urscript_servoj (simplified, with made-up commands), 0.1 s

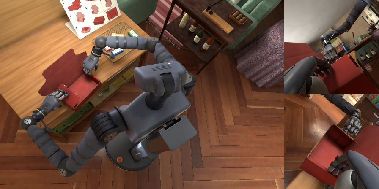R joints 76 10 -84 75 105 -65 -54, 485 104 874, 1 2 -100, -37 93 1, 29, tips 15 24 125, 21 69 125, 4 69 125, -13 69 121, -28 72 109. L joints -16 44 25 98 126 -81 -81, 389 338 875, 27 -63 -72, -28 67 -69, 65, tips 15 -6 124, 21 -87 125, 4 -86 125, -12 -88 122, -28 -90 109. Torso joints 645. Base. Camera -81 271 1917, 24 -32 -91, -52 -84 16
right: servoj([1.3291, 0.1720, -1.4574, 1.3153, 1.8344, -1.1408, -0.9386])
right: rq_move(177)
right: set_thumb([0.015, 0.024, 0.125])
right: set_index([0.021, 0.069, 0.125])
right: set_middle([0.004, 0.069, 0.125])
right: set_ring([-0.013, 0.069, 0.121])
right: set_little([-0.028, 0.072, 0.109])
left: servoj([-0.2762, 0.7664, 0.4338, 1.7087, 2.1943, -1.4053, -1.4130])
left: rq_move(81)
left: set_thumb([0.015, -0.006, 0.124])
left: set_index([0.021, -0.087, 0.125])
left: set_middle([0.004, -0.086, 0.125])
left: set_ring([-0.012, -0.088, 0.122])
left: set_little([-0.028, -0.090, 0.109])
set_torso([0.645])
set_base([0.000, 0.000, 0.0000])

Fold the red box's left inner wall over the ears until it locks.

right: servoj([1.3183, 0.1547, -1.4750, 1.2840, 1.8246, -1.1451, -0.9466])
right: rq_move(151)
right: set_thumb([0.015, 0.025, 0.124])
right: set_middle([0.002, 0.088, 0.131])
right: set_ring([-0.012, 0.069, 0.122])
left: servoj([-0.2653, 0.8013, 0.3614, 1.7469, 2.0816, -1.3393, -1.3751])
left: rq_move(79)
left: set_index([0.021, -0.086, 0.125])
left: set_middle([0.004, -0.088, 0.125])
set_torso([0.644])
set_base([0.000, 0.000, -0.0006])
